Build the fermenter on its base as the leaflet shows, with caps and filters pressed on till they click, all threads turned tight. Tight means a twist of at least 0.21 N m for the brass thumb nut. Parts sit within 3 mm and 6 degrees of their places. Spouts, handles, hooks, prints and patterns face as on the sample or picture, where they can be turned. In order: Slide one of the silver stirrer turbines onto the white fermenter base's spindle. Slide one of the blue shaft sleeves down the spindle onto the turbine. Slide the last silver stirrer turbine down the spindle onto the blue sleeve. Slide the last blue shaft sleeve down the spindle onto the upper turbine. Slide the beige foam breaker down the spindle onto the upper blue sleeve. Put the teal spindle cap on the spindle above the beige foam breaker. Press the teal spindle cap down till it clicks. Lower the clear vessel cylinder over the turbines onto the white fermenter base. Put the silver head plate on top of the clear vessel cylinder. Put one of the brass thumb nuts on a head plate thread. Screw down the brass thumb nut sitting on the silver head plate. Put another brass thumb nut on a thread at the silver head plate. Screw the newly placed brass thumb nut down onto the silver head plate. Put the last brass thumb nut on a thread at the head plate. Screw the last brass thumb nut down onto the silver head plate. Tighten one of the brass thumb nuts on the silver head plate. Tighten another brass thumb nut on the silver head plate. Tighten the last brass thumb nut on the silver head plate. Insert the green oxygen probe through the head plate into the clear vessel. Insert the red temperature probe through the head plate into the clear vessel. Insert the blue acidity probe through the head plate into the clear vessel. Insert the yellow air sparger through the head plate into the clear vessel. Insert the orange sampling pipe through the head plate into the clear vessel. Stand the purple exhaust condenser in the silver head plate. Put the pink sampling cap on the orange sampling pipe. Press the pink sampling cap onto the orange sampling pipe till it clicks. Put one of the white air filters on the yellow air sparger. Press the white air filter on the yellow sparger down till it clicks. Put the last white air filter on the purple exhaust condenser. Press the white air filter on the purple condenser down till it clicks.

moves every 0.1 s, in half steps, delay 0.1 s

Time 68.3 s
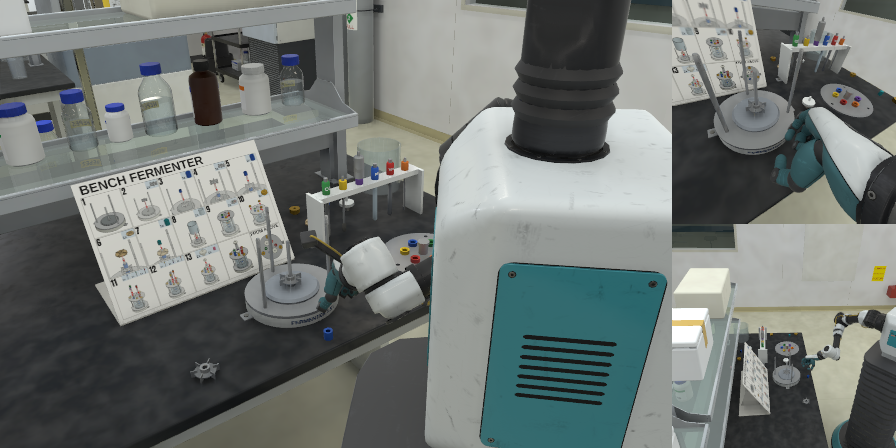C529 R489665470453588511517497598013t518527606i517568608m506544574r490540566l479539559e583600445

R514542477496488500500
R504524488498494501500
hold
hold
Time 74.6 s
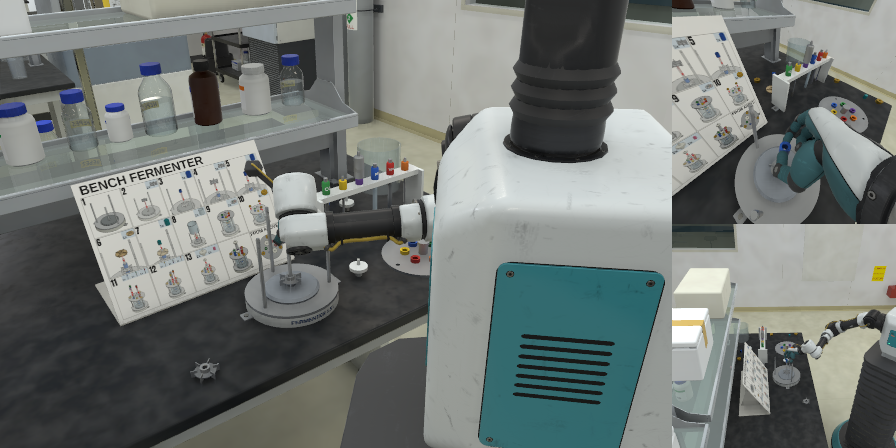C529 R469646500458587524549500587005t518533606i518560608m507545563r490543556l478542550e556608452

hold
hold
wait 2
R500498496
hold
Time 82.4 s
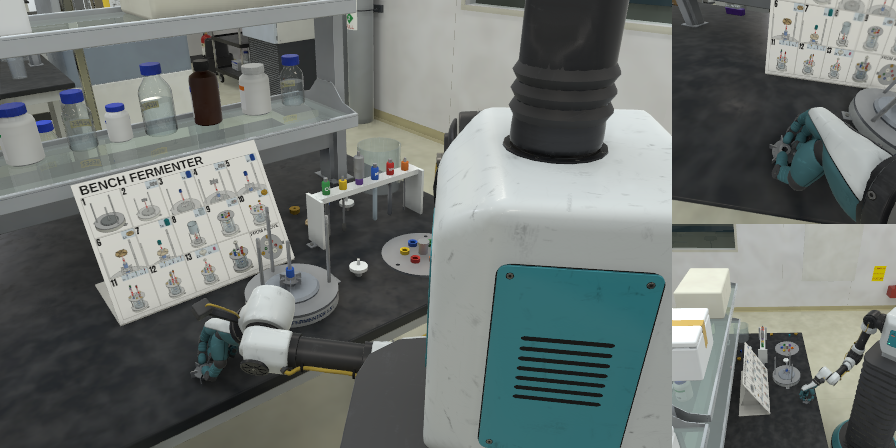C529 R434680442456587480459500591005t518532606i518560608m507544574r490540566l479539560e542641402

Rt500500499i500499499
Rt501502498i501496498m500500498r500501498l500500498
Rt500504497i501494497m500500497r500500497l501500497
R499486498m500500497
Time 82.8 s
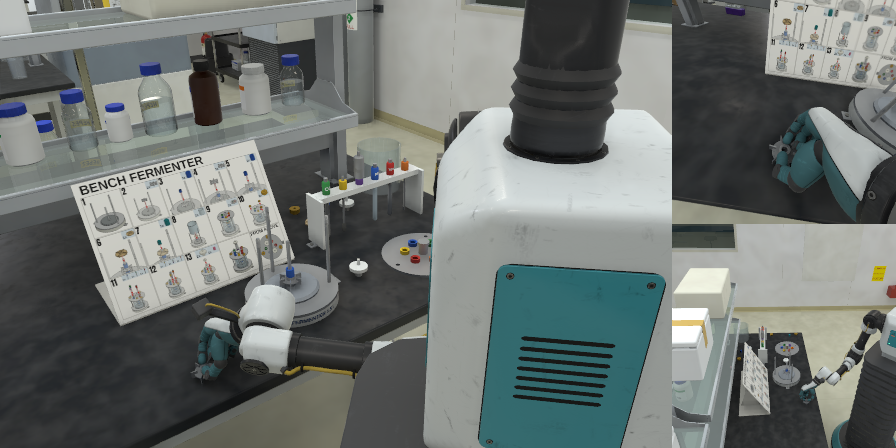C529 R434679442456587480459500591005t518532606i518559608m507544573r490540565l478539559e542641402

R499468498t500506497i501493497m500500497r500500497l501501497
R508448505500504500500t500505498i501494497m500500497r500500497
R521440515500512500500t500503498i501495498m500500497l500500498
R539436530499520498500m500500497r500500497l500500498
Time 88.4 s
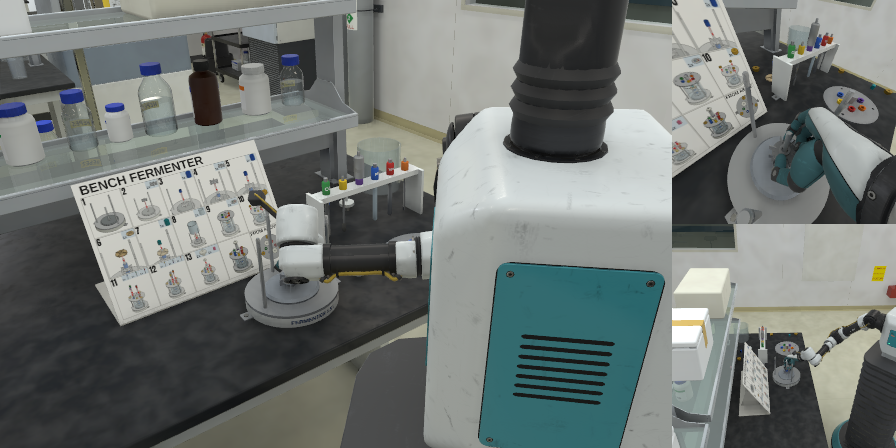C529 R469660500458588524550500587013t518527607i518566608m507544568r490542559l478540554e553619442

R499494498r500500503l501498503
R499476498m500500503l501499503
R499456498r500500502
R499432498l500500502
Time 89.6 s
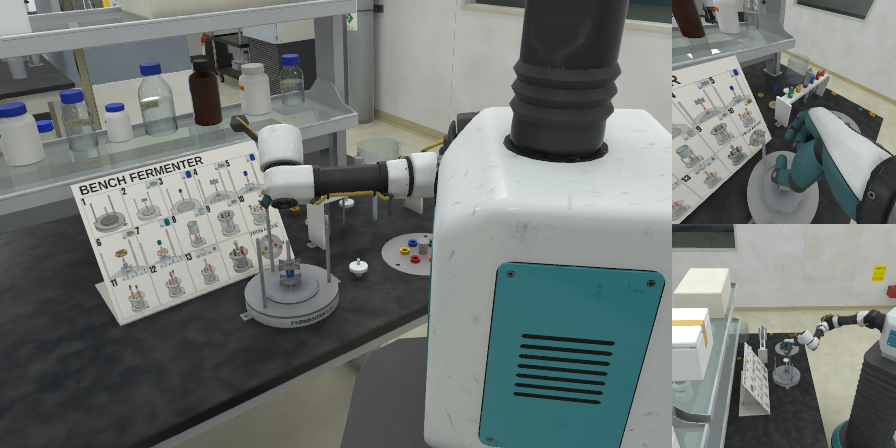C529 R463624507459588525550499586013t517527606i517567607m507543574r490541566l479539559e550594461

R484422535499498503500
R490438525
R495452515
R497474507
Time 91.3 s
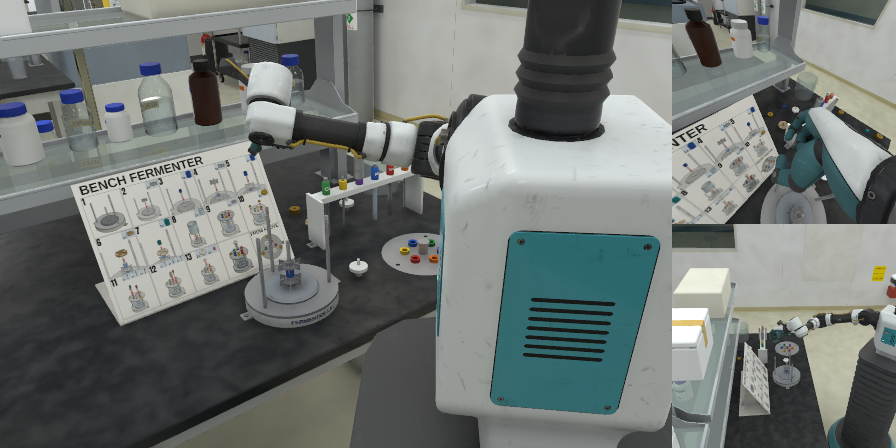C529 R457605525457587522546500589013t517527606i517567607m507543574r490541566l479539559e542590477

B493464516
B493462516
B492460517
B491458518
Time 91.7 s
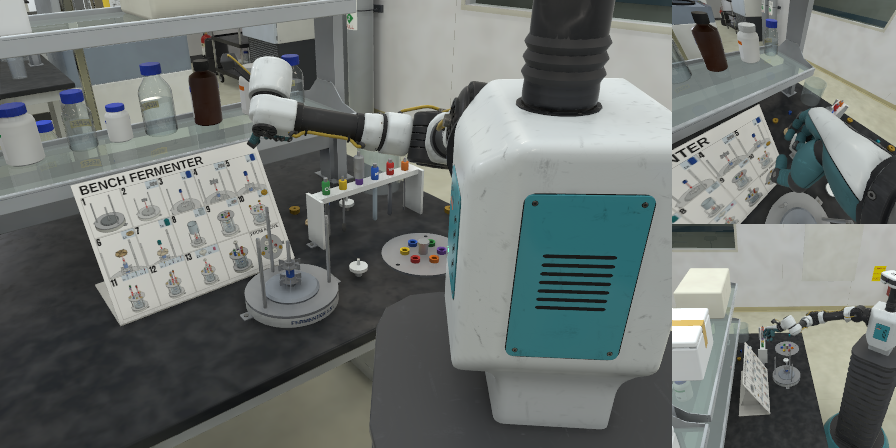C529 R455605535456587520542500591013t517527606i517567607m507543574r490541566l479539559e541590488

B491457519
B491456519
B491456519
B491456519
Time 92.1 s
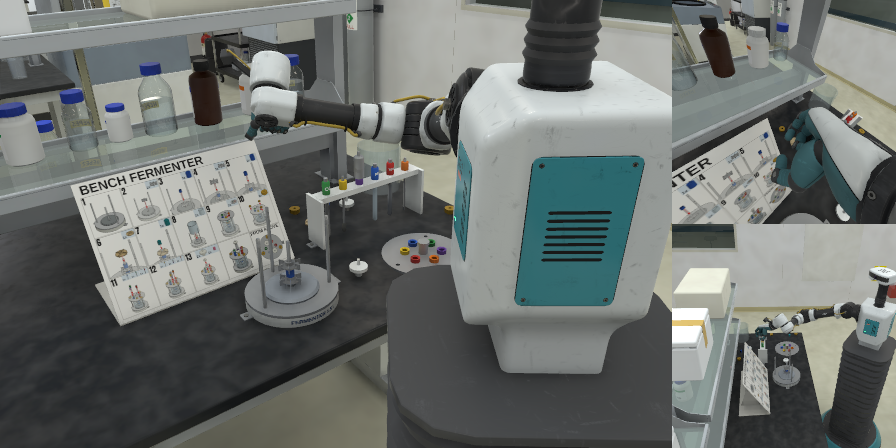C529 R450605549455587517536500593013t517527606i517567607m507543574r490541566l479539559e539590510

B492457518
B492459517
B492460517
B492463516
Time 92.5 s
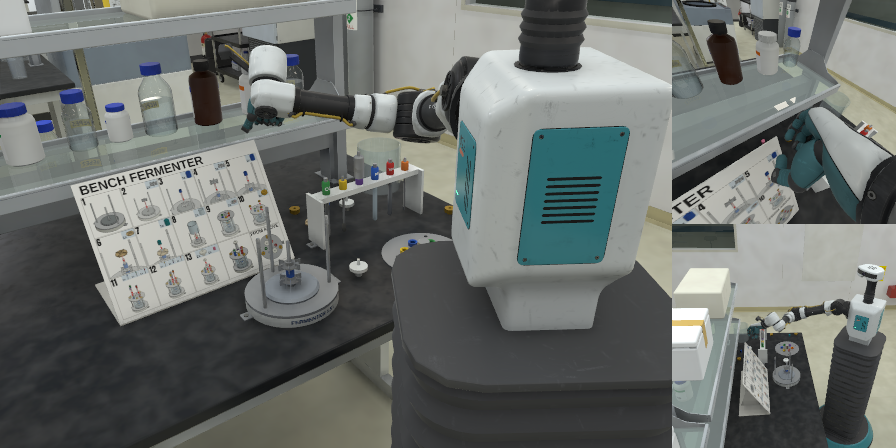C529 R446605562454587515532500595013t517527606i517567607m507543574r490541566l479539559e537590527

B493465515
B494468514
B494471513
B495475511
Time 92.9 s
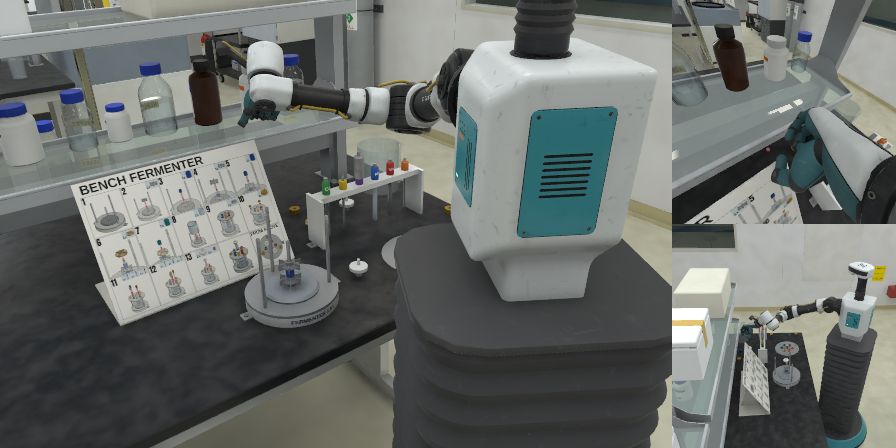C529 R441605571453587513527500596013t517527606i517567607m507543574r490541566l479539559e534590540

B496479509
B497484507
B497488505
B498493503
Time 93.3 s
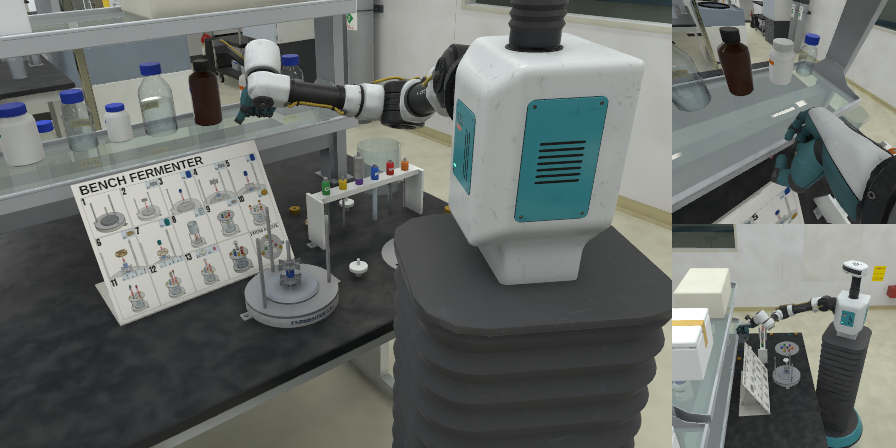C529 R439605576453587512525500597013t517527606i517567607m507543574r490541566l479539559e532590547

hold
hold
hold
hold
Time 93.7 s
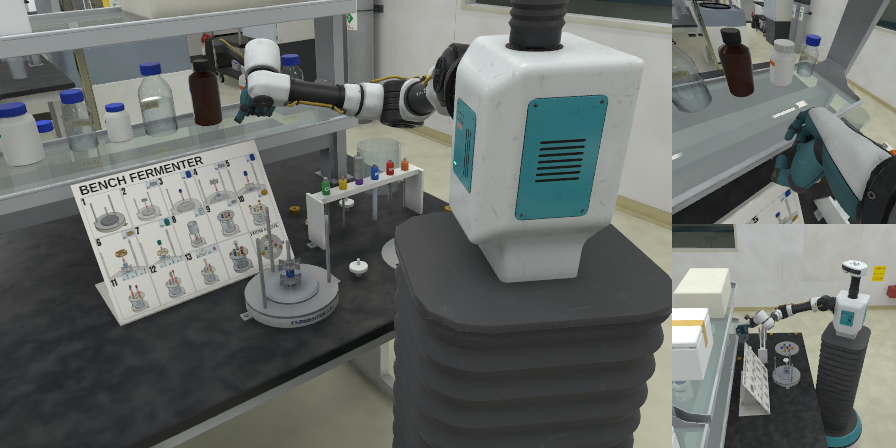C529 R439605576453587512525500597013t517527606i517567607m507543574r490541566l479539559e532590548

hold
hold
hold
hold
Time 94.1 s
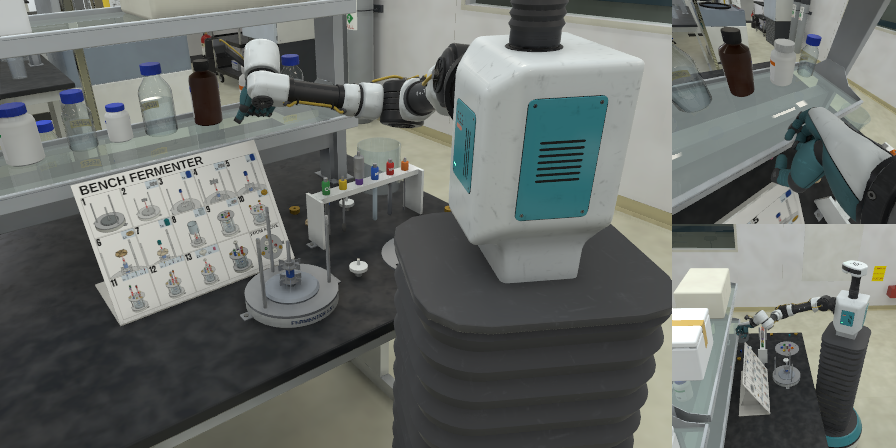C529 R439605576453587512525500597013t517527606i517567607m507543574r490541566l479539559e532590548

hold
R503496493499496494500
R507496489494492487500
R511502484491490482500
R515510482490486476500
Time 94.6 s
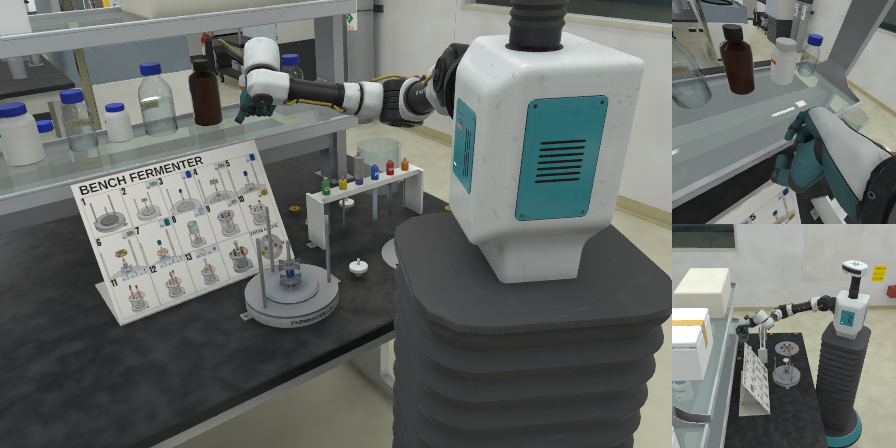C529 R440606575458590508522501598013t517527606i517567607m507543574r490541566l479539559e531589548

R519522481488482472500
R524530481486480469500
R529538482486480469500
R531544481485480467500
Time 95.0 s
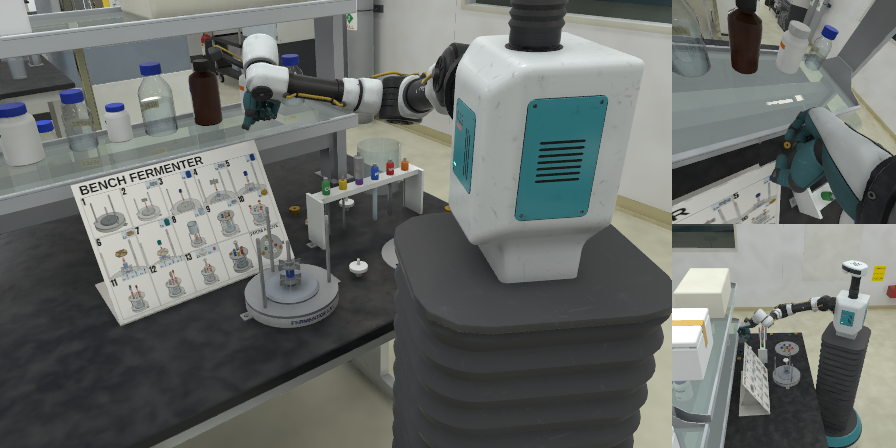C529 R444611571476597496511507599013t517527606i517567607m507543574r490541566l479539559e532588548

R533550485483480468500
R533554485481480469500
R534558486478480471500
R533560485477478474500
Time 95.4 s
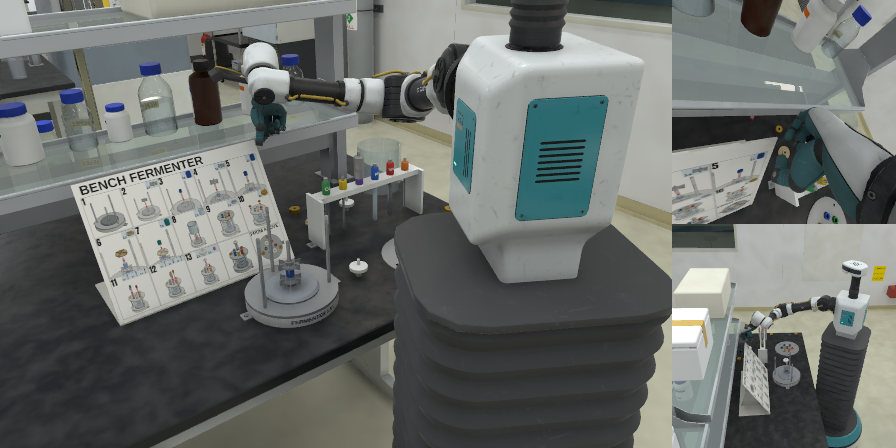C529 R452622568498598482499518598013t517527606i517567607m507543574r490541566l479539559e533588549

R531558490477478477500
R527554495476476480500
R524550497475474482500
R520548497474470488500
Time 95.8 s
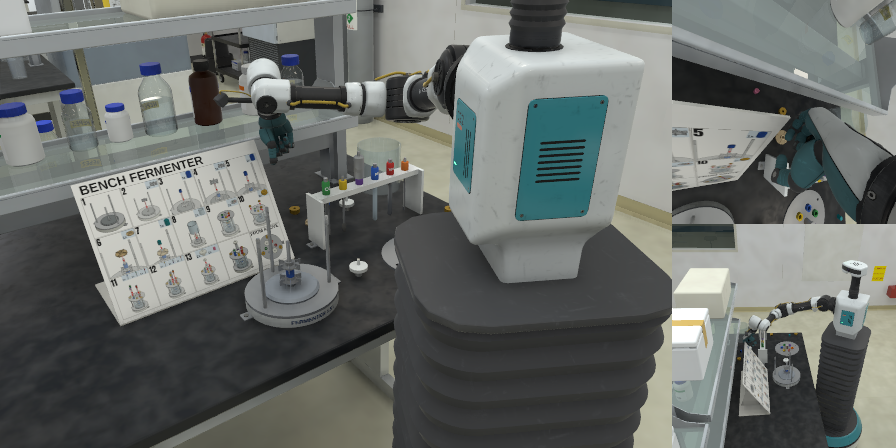C529 R458634566518593467488535593013t517527606i517567607m507543574r490541566l479539559e534589548

R515544498476468496500
R512542500479466501500
R507542500480466505500
R504542502482466509500
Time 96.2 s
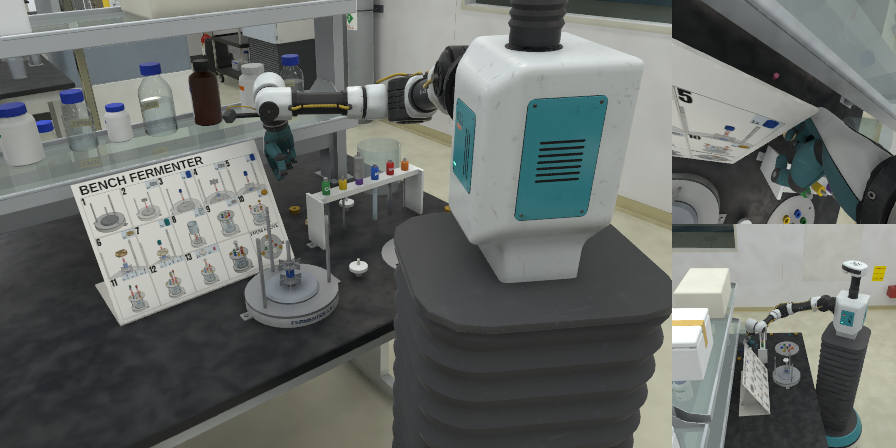C529 R461643566529586458469550581013t517527606i517567607m507543574r490541566l479539559e536589549

R502542503484466512500
R500544504484466517500
R497546507487468522500
R496548509492470526500
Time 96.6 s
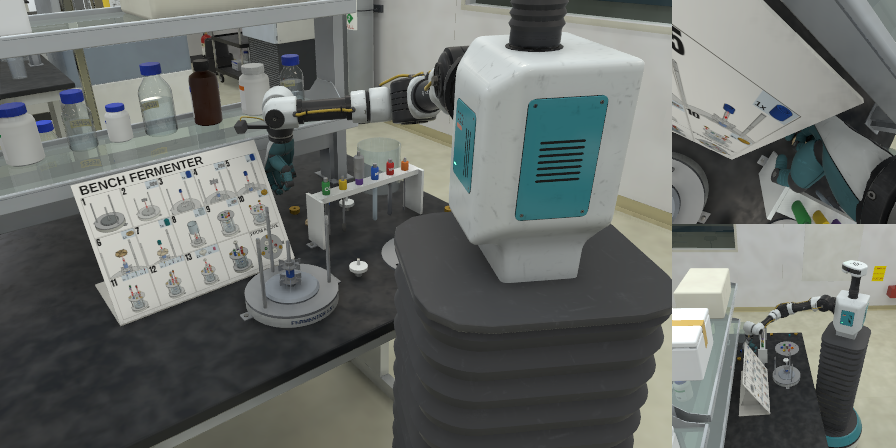C529 R462653567532583455447555565013t517527606i517567607m507543574r490541566l479539559e538589549

R498550513494472529500
R499552517496474533500
R501550521499478536500
R506548525500482538500
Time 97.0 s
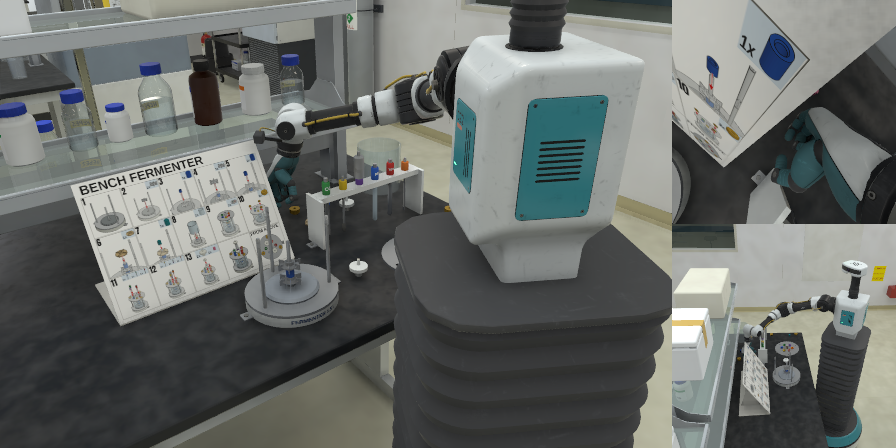C529 R460664570523587457426545550013t517527606i517567607m507543574r490541566l479539559e542589550

R510538536501488539500
R514530546502492541500
R516518553505496539500
R520510560509500534500
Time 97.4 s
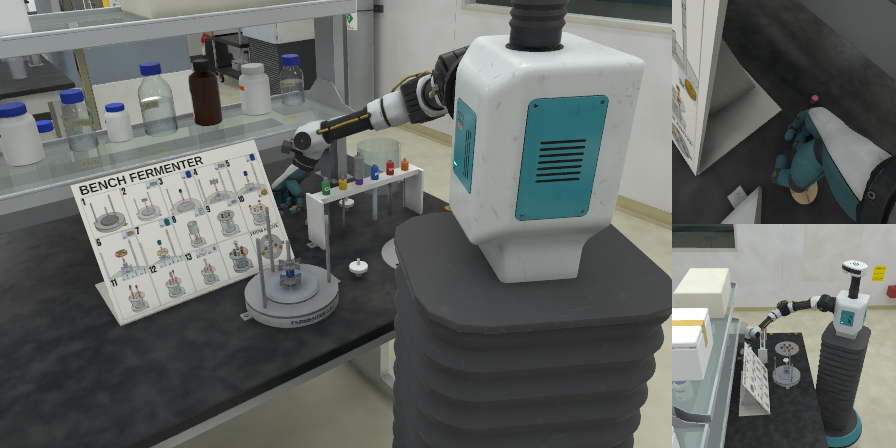C529 R462672578503591458413523543013t517527606i517567607m507543574r490541566l479539559e545588551

R524502567515502528500
R530498573518504522500
R542498580523506514500
R552502585529506506500
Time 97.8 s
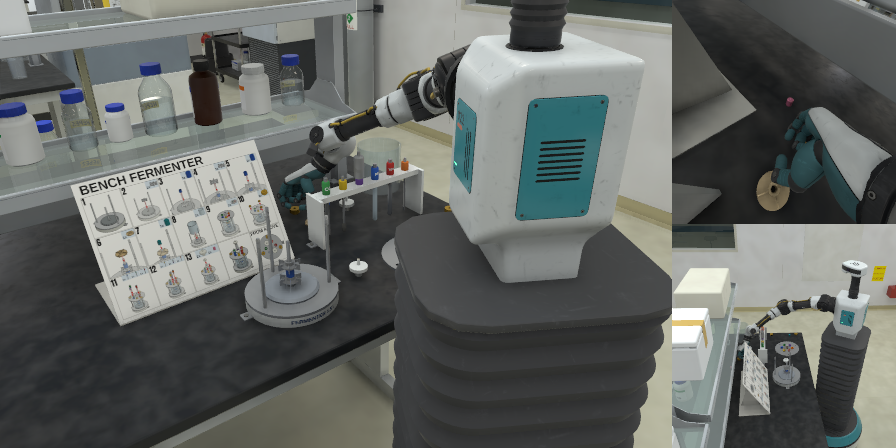C529 R466674593485593468411502546013t517527606i517567607m507543574r490541566l479539559e546586551

R560500583535502495500
R562498575534498486500
R554492558529494482500
R544490541524492481500
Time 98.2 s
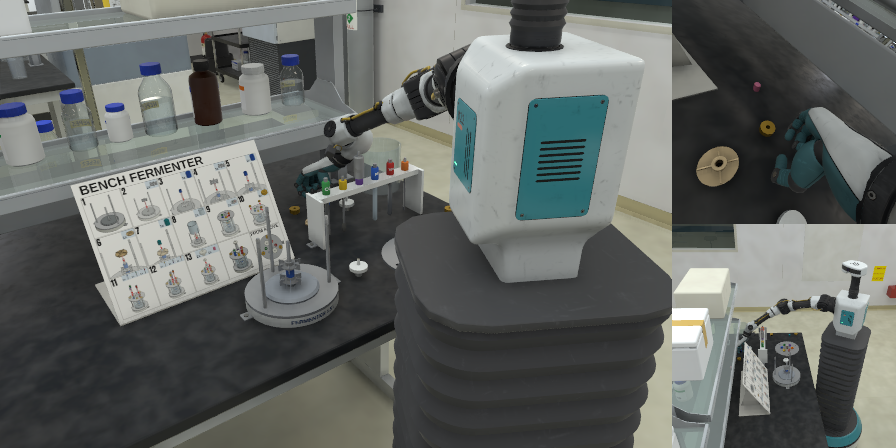C529 R478675611489599489411495546013t517527606i517567607m507543574r490541566l479539559e547585552

R531488523517492482500
R522492513513494487500
R511494503
hold
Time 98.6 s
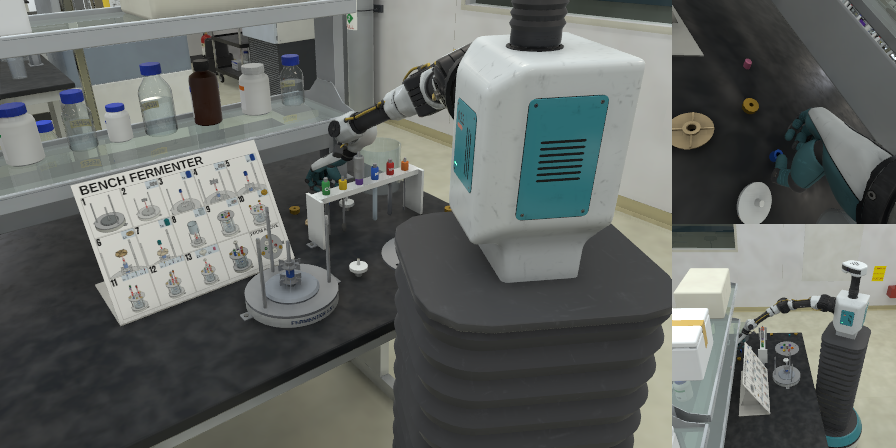C529 R484674617499600500409499541013t517527606i517567607m507543574r490541566l479539559e547584552

R501494495
hold
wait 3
R504492491
hold
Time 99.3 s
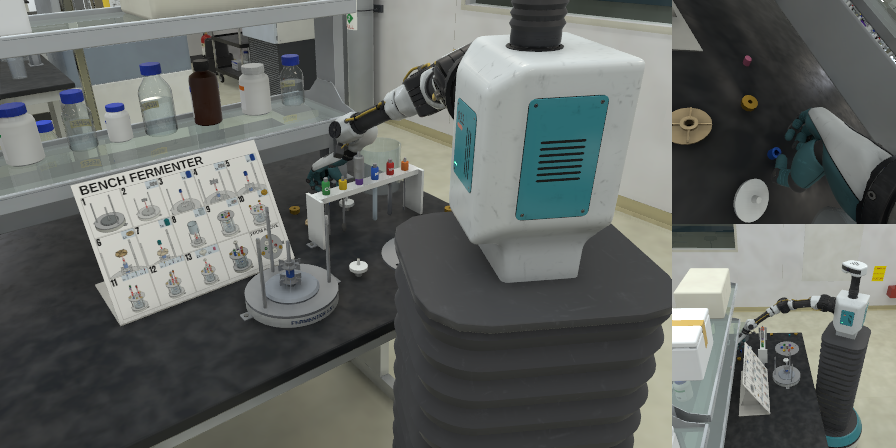C529 R484674617499600500409499542013t517527606i517567607m507543574r490541566l479539559e547583552

hold
R500494493
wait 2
R503502498
R503512498501500497500
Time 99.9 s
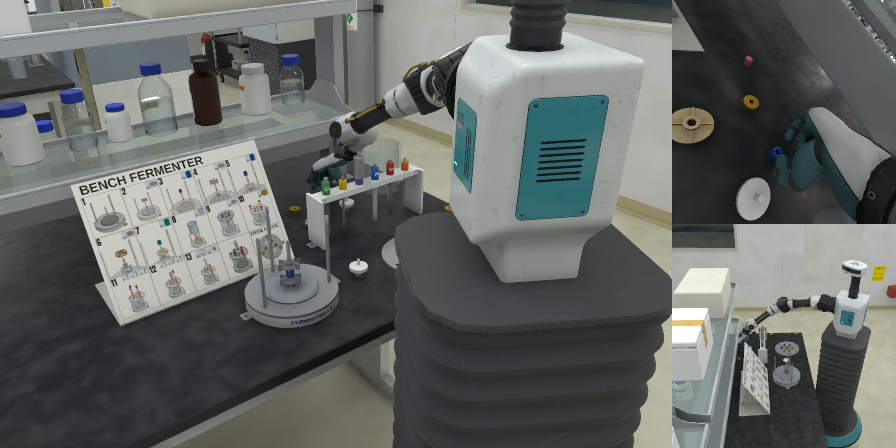C529 R484674617499600500409499541013t517527606i517567607m507543574r490541566l479539559e547583552

R502520496
R501520495
R501518495
R500516493
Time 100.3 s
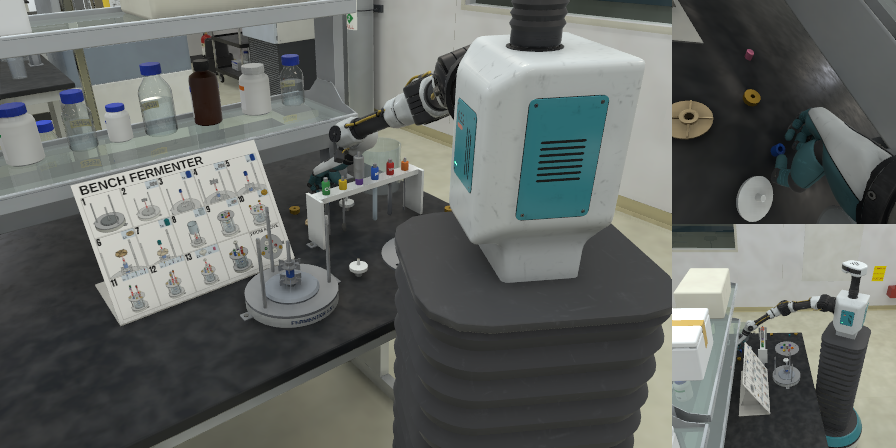C529 R485679617500600500409501541013t517527606i517567607m507543574r490541566l479539559e545591549

R500508493
hold
hold
hold
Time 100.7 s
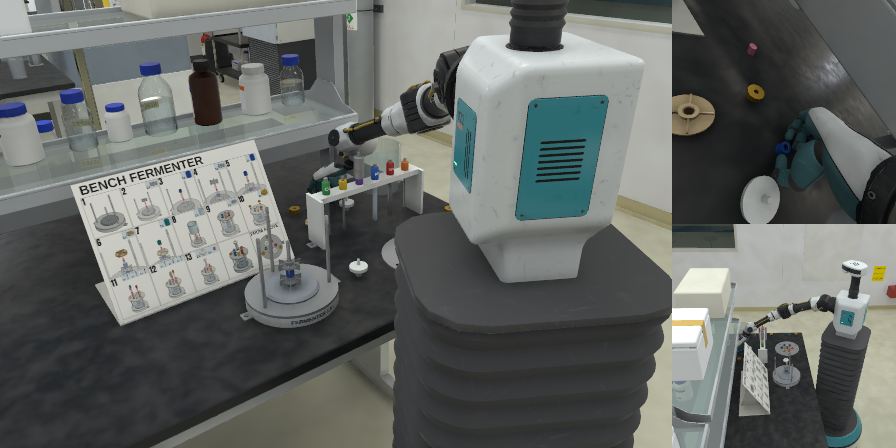C529 R485681617500600500409500541013t517527606i517567607m507543574r490541566l479539559e544593548

Rt501505500i501496500
hold
Ri500496500
Rt500502500i500496500
Ri500496500
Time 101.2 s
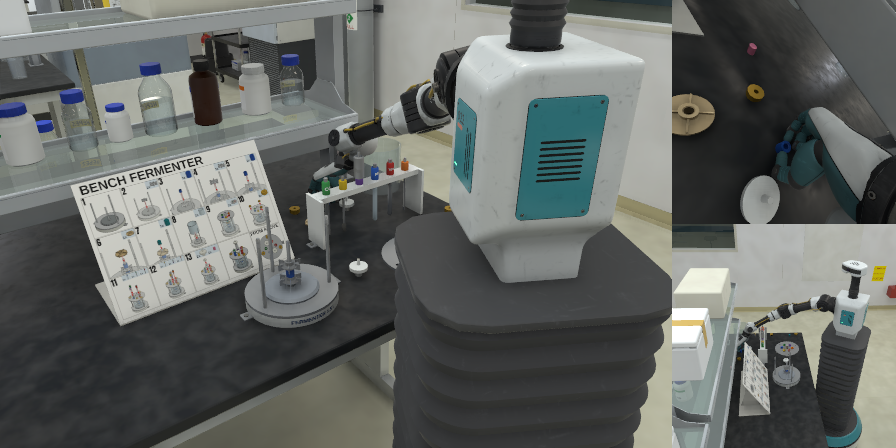C529 R485681617500600500409500541006t518532606i518563607m507543574r490541566l479539559e544593548

Rt499497500i500498500
Rt500499499i500499499
Rt501503498i501498498m500500497r500500498l500501498
Rt501507498i501494498r500500497l501500497
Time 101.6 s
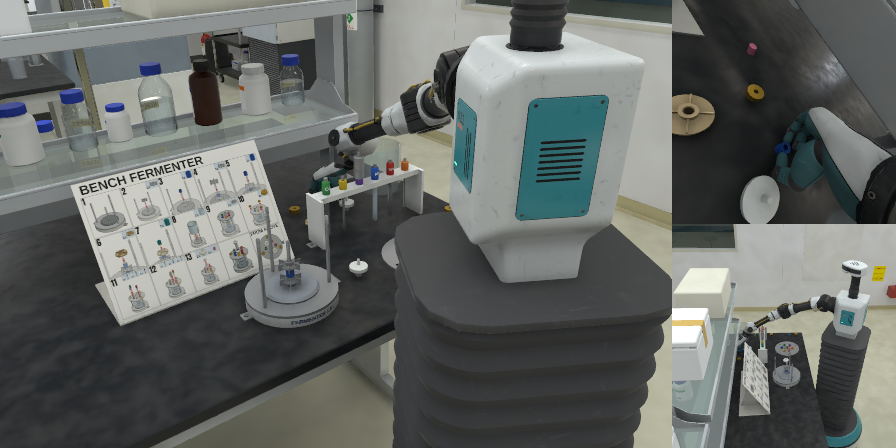C529 R485681617500600500409500541007t517530606i518561607m507543574r490541566l479539559e544593548

Rm500500497l501501497
R501482495m500500497r500500497l501501497
R501462495t500506498i501494498m500500497r500500497
R493454485496502505500m500500497l500500498
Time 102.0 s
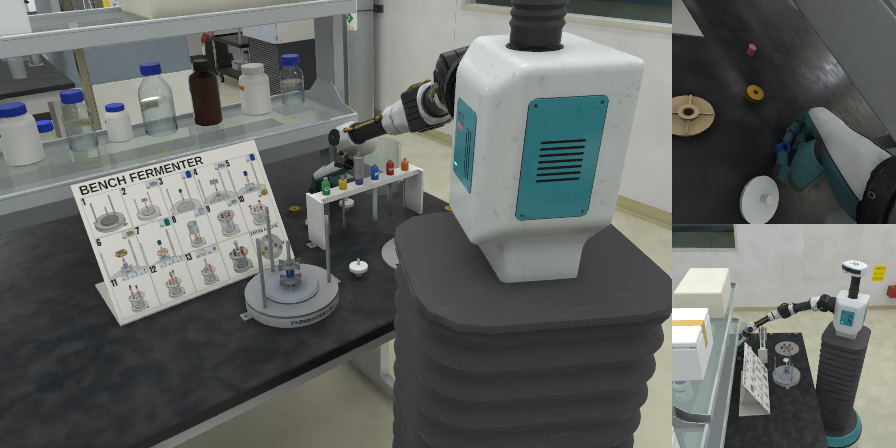C529 R485679618500600500409500542004t517532606i518560608m507544569r490541561l479540555e546590550

R480466470490504511500m500500497r500500497l500500498
R465482451481504519500
R454490432472502519500i501493497m500500497r500501497l500501498
R446490418470500516500
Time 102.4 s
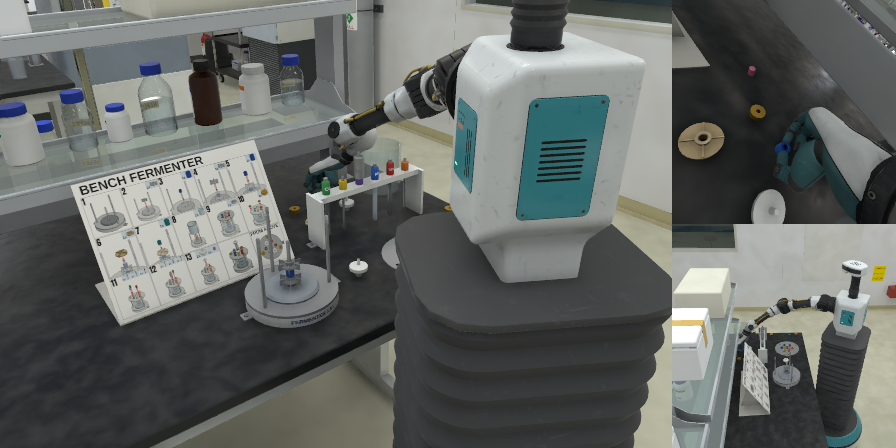C529 R478675609490599488410496544004t517533606i518560608m507544566r491541558l479540553e547585552

R439490408470496509500
R444488412474494499500t501506497m500501498r499501499l500501499
R449488421481496493500
R457488433490500487500
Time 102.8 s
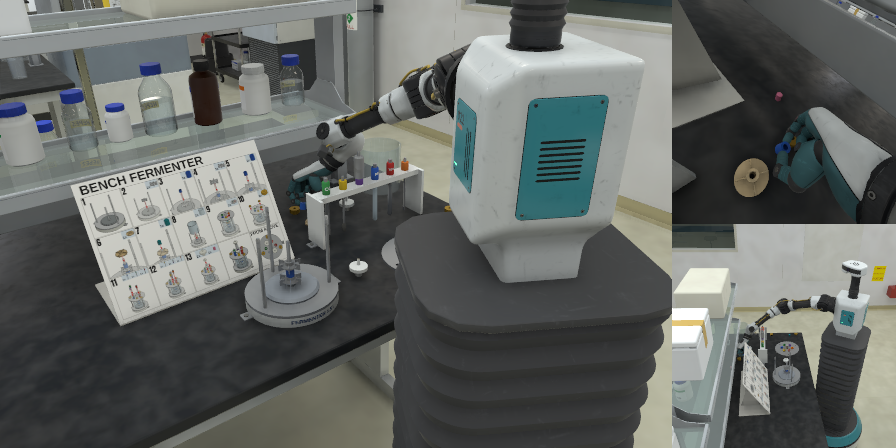C529 R467674592489595471409503542004t517533606i518560608m507544563r490542557l478542551e546585552

R467492445495504484500r500501499
R476492456499506482500
R481490465501510483500
R485486467506512482500
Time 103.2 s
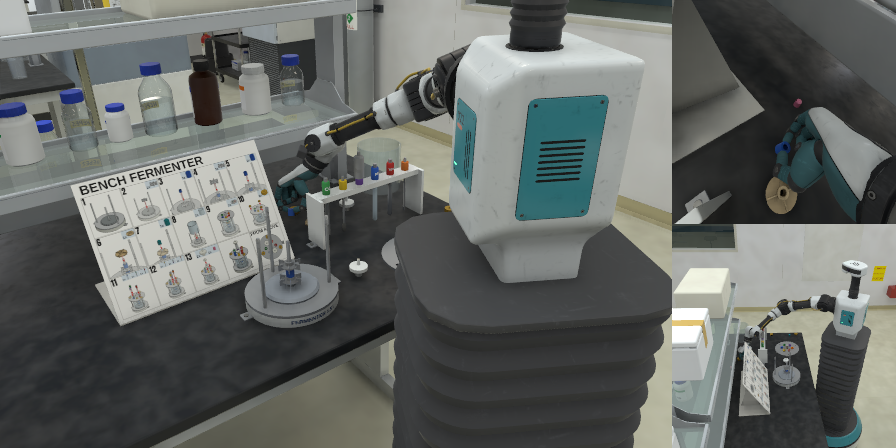C529 R461673583499595469412514545004t517533606i518560608m507545563r490543556l478542551e546587551

R487482471507516481500
R490480471509520480500
R491476470511524479500
R496474470514528480500
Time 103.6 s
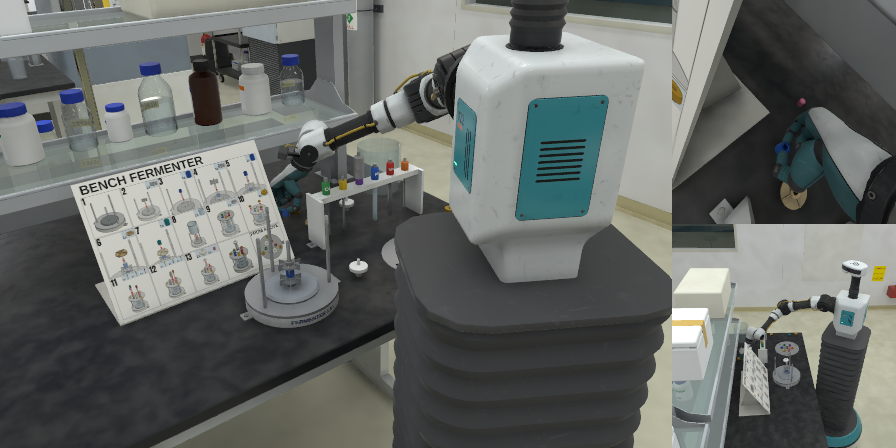C529 R459670578508596474421522557004t517533606i518560608m507545563r490543556l478542551e547588551

R500472469516532481500
R505470469517534485500
R507468465518534487500
R513464464519534489500
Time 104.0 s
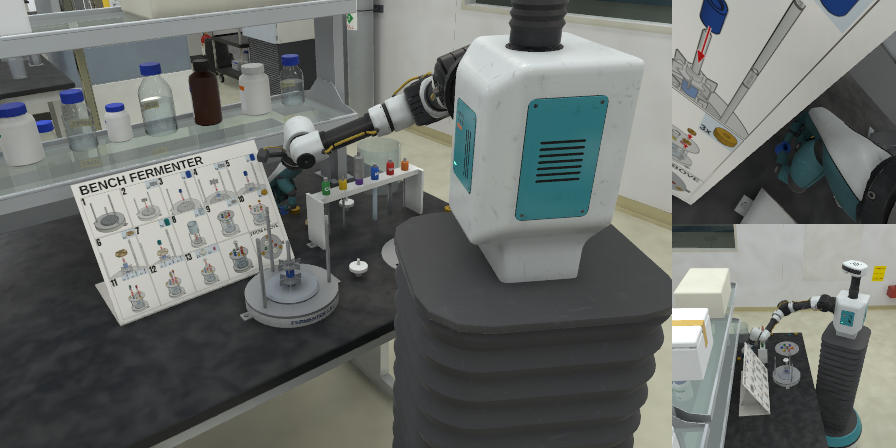C529 R460665573514597483438522575004t517533606i518560608m507545563r490543556l478542551e547589550

R518462461518536491500
R516468469515530493500
R508482483
R503494493502504499500
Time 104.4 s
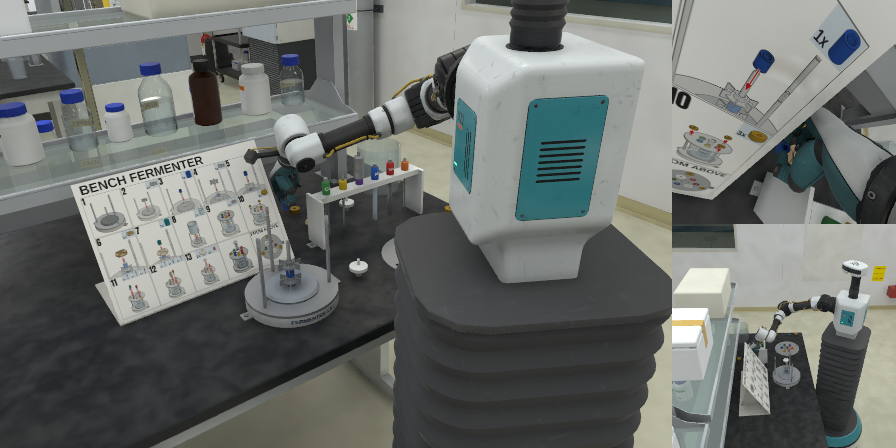C529 R462659567516598489455517588004t517533606i518560608m507545563r490543556l478542551e547591549

hold
hold
R501496497
hold
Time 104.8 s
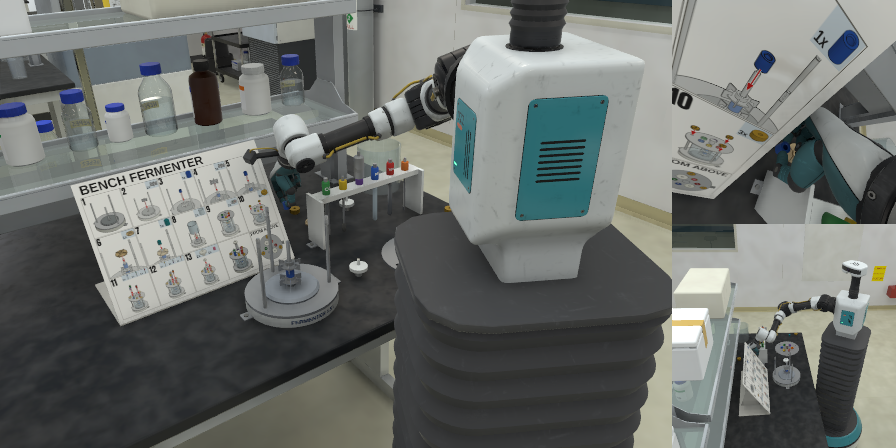C529 R463659567516598490455517588004t517533606i518560608m507545563r490543556l478542551e547591550

R506486482504506500500
R516470460512520497500
R522450435519524500500
R521436415519520505500
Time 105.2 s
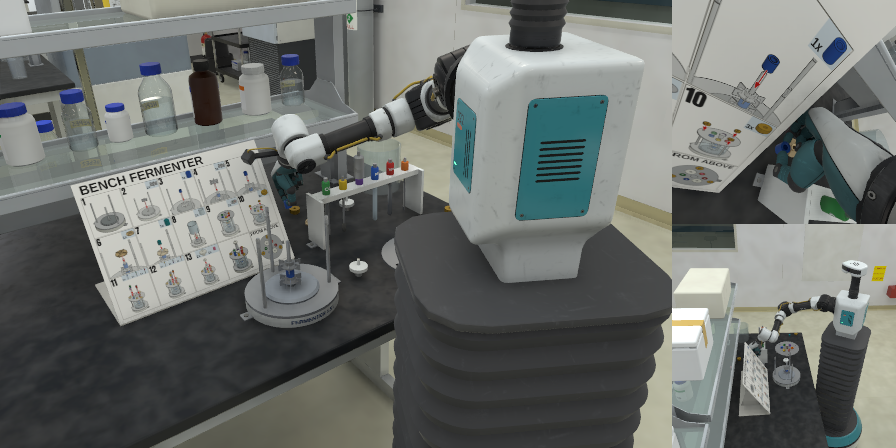C529 R465655561515599495464511593004t517533606i518560608m507545563r490543556l478542551e548593549

R508430406515504510500
R490434403509488511500
R472442412502472511500
R461452421495464508500
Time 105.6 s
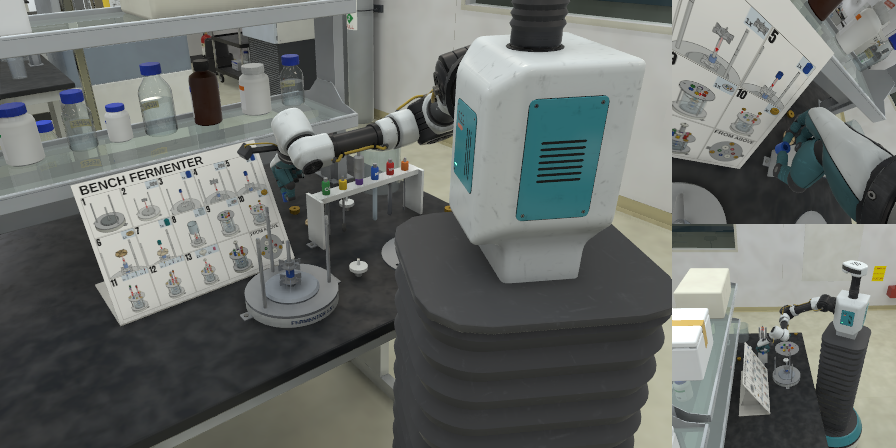C529 R465643545509600502461501592004t517533606i518560608m507545563r490543556l478542551e548598546

R454460432494460506500
R452466436493460504500
R451470439495458503500
R452472440496458505500
